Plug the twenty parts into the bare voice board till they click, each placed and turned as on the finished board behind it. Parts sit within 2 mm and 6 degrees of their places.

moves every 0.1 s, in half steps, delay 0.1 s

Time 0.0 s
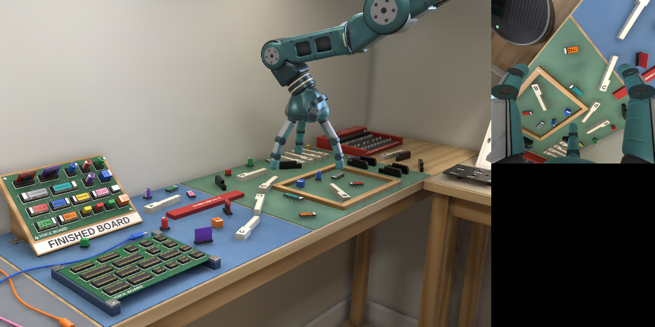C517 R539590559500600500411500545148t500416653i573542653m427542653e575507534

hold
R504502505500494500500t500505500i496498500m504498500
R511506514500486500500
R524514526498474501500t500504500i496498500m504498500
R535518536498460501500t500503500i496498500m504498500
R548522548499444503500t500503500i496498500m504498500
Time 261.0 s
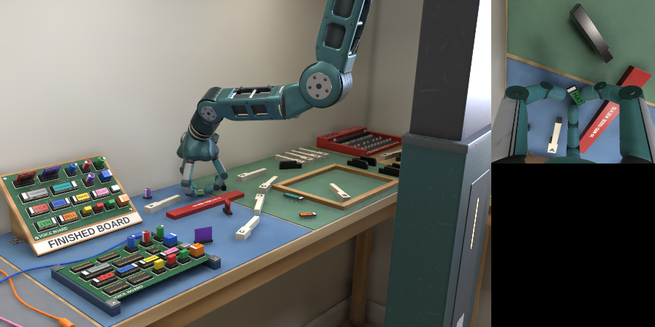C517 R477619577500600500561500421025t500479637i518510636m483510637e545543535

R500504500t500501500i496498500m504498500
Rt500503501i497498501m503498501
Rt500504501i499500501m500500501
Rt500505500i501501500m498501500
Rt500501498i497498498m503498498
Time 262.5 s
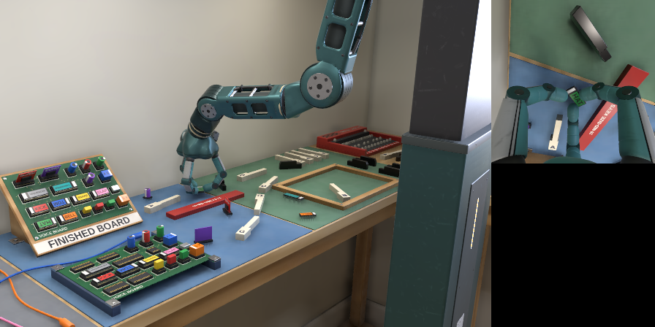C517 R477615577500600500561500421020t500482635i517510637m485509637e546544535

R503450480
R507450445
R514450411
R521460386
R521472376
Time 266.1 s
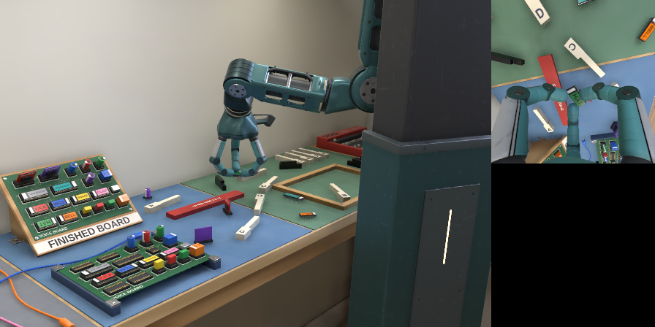C517 R504601563500600499503499400020t500482635i517510637m485509637e569545534

B499500411
B498500411
B498500410
B498500411
B498500411
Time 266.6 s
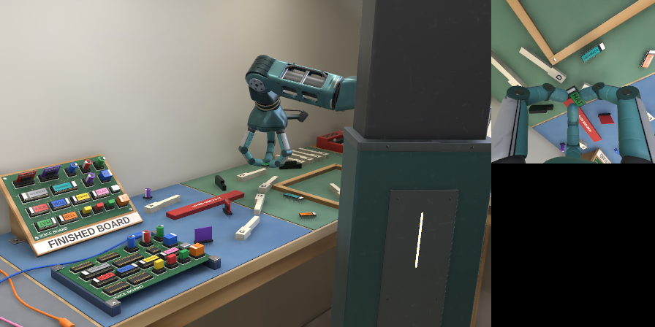C517 R523601583500600499471499404020t500482635i517510637m485509637e576545534

B498500413
B498500415
B498500418
B498500422
B499500426
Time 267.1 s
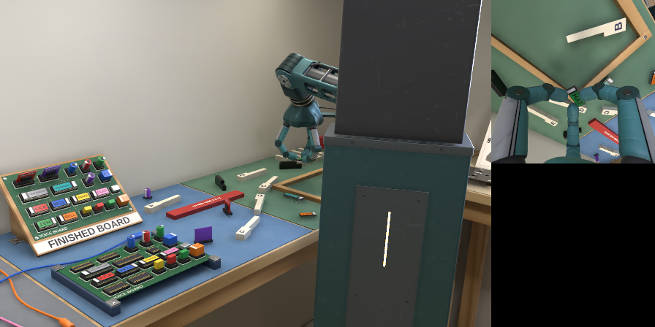C517 R543601594500600500446499416020t500482635i517510637m485509637e581545533

B499500430
B499500434
B498500439
B499500445
B499500452
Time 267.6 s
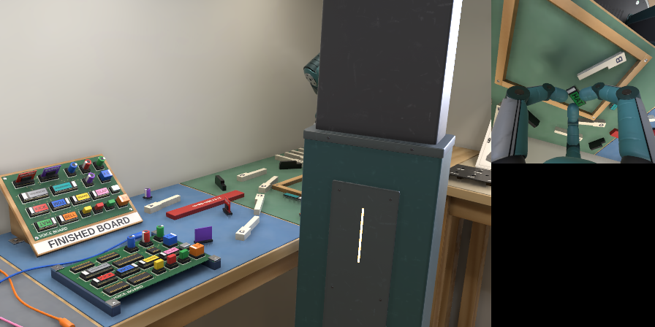C517 R563601599499600500428499431020t500482635i517510637m485509637e585545531

B499500458
B499500464
B499500470
B499500477
B500500485
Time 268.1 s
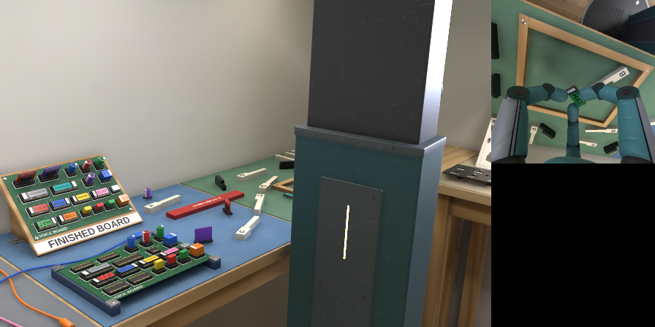C517 R575601599499600500419499442020t500482635i517510637m485509637e588545529

R497500500 B500500492
B498500500
B492500511
B483500524
R496498498 B473499537
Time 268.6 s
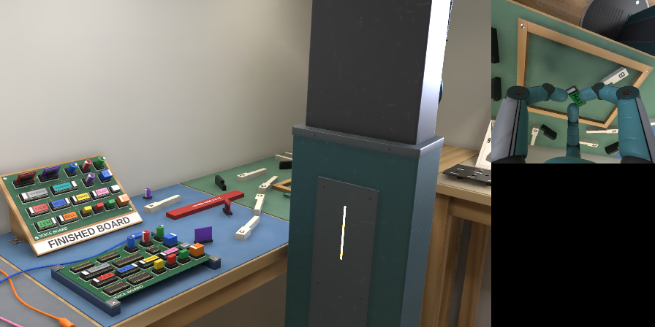C517 R572601597499600499420499441020t500482635i517510637m485509637e586545526

R494496495502498499500 B465499549
B458498559
B451497566
B446497573
B443496577
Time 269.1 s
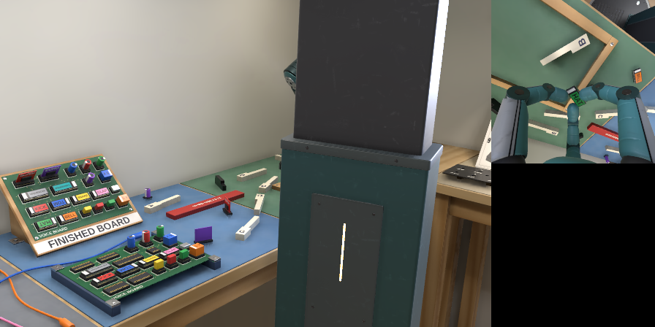C517 R542601575500600500435500424020t500482635i517510637m485509637e570545509

R499500498 B441496582
R499500498 B440495582
B441496580
B443496576
B447496571
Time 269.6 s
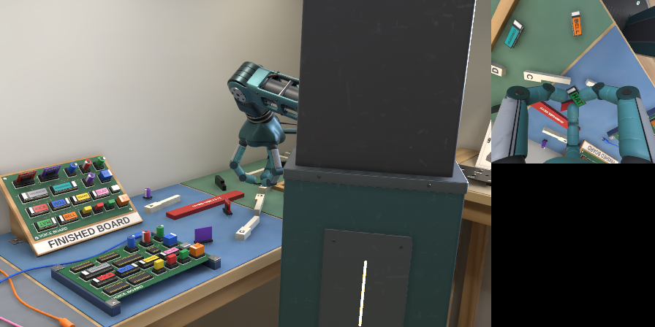C517 R509601536500600500459500409020t500482635i517510637m485509637e556545482

B453497565
B459497555
R502500504 B467498544
B475499532
B484499519
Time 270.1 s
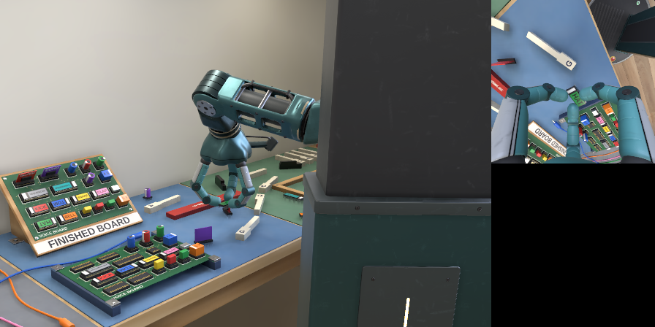C517 R495600508500600500476500403020t500482635i517510637m485509637e551545464

R502502506 B493499509
hold
hold
hold
hold
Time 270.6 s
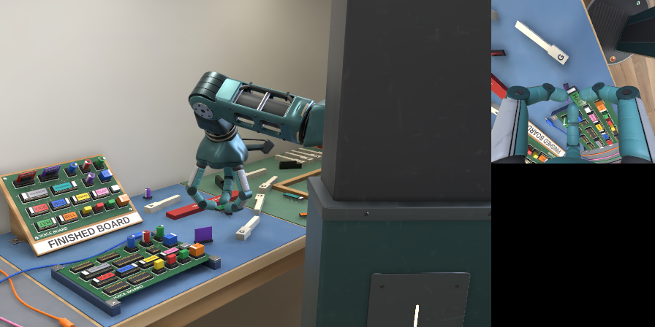C517 R494601505500600500478500402020t500482635i517510637m485509637e551545460

hold
hold
hold
hold
R494498494
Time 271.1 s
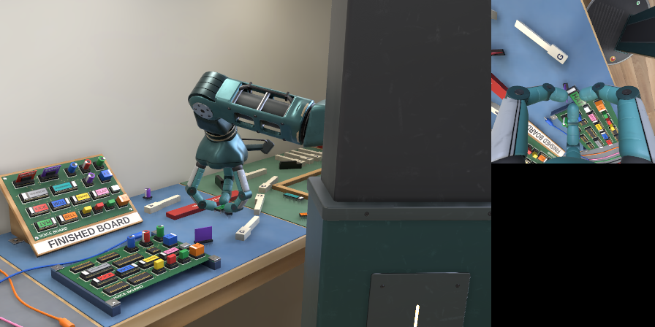C517 R494601505500600500478500402020t500482635i517510637m485509637e551545460

R485496481
R471496462
R456498445
R439500425
R428502412
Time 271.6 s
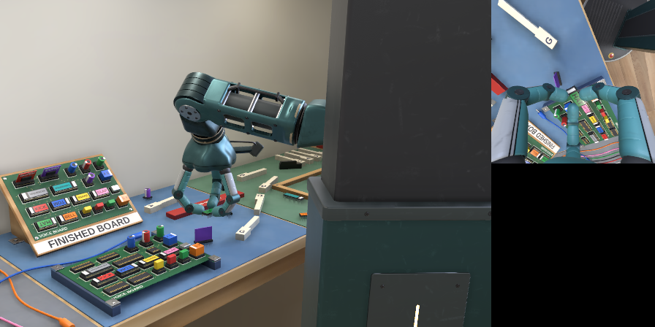C517 R487600496500600500478500402020t500482635i517510637m485509637e548545461

R421500402
R419500398
R418504396
R419510398
R423522402
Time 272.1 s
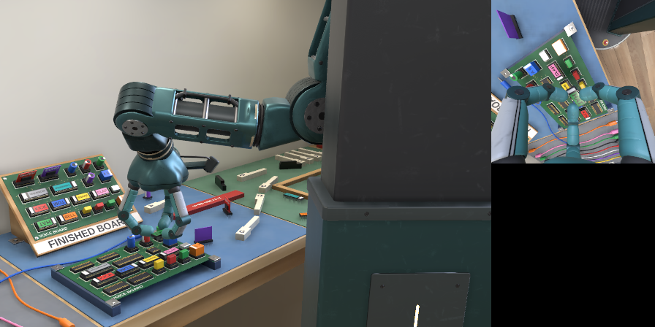C517 R465601468500600501478501402020t500482635i517510637m485509637e527541457

R430532413
R450536438
R473534464
R491532485
R496528496
